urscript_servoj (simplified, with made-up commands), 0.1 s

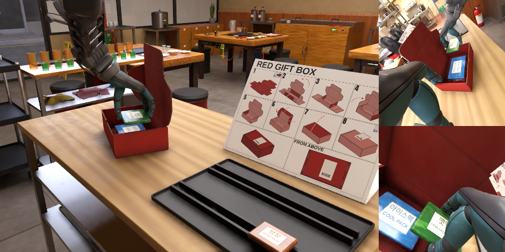R joints -40 53 -54 120 127 63 -74, 90 -221 943, 0 -1 -100, 99 -17 0, 70, tips 16 7 125, 20 93 128, 4 91 125, -12 90 121. L joints 26 64 -118 141 -28 -48 51, 69 106 1045, 1 2 -100, -42 91 1, 96, tips 15 13 123, 24 -104 125, 6 -107 125, -10 -40 66. Torso joints 650. Base. Camera -248 -1084 1262, 49 79 -37, 85 -53 -1
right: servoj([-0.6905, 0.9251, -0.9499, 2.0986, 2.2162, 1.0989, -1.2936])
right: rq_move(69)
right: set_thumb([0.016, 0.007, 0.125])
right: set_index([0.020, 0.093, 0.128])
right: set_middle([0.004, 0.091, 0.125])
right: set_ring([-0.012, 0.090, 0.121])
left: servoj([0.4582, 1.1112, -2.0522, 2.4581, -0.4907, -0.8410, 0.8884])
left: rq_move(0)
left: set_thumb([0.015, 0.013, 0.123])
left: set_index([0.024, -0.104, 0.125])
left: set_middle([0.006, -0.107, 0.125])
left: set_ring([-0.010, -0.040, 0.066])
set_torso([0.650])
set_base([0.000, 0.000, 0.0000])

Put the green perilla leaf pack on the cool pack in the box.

right: servoj([-0.6299, 0.8015, -0.9853, 2.0711, 2.2325, 1.1331, -1.3965])
right: rq_move(108)
right: set_thumb([0.014, 0.032, 0.122])
right: set_index([0.020, 0.087, 0.129])
right: set_middle([0.004, 0.076, 0.124])
right: set_ring([-0.013, 0.086, 0.121])
left: servoj([0.4579, 1.1109, -2.0520, 2.4567, -0.4921, -0.8390, 0.8900])
left: set_index([0.024, -0.106, 0.124])
left: set_middle([0.007, -0.107, 0.125])
left: set_ring([-0.010, -0.040, 0.065])
